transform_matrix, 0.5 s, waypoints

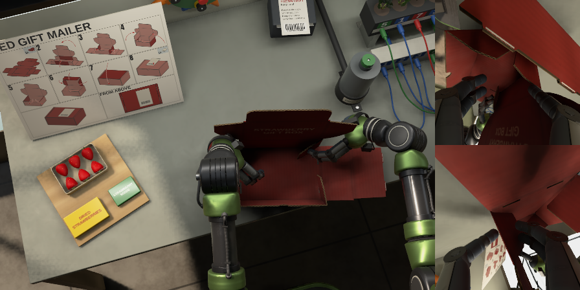R 560 -135 847, 6 86 -51, -91 26 33, 29, tips 0 -23 144, 12 21 145, -12 25 146. L 554 48 898, -1 -47 -88, 97 22 -12, 70, tips 0 44 146, 12 -43 147, -12 -43 147. Base. Camera 231 211 2168, 29 -8 -95, -27 -96 0
right matrix: -0.414 -0.908 0.061 0.560 -0.446 0.261 0.856 -0.135 -0.794 0.327 -0.513 0.847; gripper: 0.029; thumb: 0.000 -0.023 0.144; index: 0.012 0.021 0.145; middle: -0.012 0.025 0.146
left matrix: -0.254 0.967 -0.005 0.554 0.854 0.222 -0.471 0.048 -0.454 -0.124 -0.882 0.898; gripper: 0.070; thumb: 0.000 0.044 0.146; index: 0.012 -0.043 0.147; middle: -0.012 -0.043 0.147
base: 0.000 0.000 0.000

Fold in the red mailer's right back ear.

right matrix: -0.431 -0.901 0.046 0.549 -0.516 0.288 0.807 -0.189 -0.740 0.324 -0.589 0.847; gripper: 0.049; thumb: 0.000 -0.032 0.145; index: 0.012 0.031 0.146; middle: -0.012 0.036 0.146
left matrix: -0.279 0.959 -0.056 0.550 0.853 0.220 -0.473 0.048 -0.441 -0.180 -0.879 0.883; gripper: 0.076; thumb: 0.000 0.050 0.147
